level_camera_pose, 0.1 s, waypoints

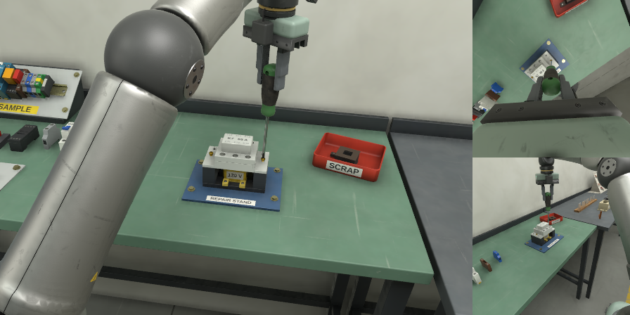R 76 294 733, 0 100 0, 71 0 -70, 31. Camera 535, 2 54 84, 100 -4 0
R519573433500600500571500430031

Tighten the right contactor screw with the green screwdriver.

R519574433500600500496500400022
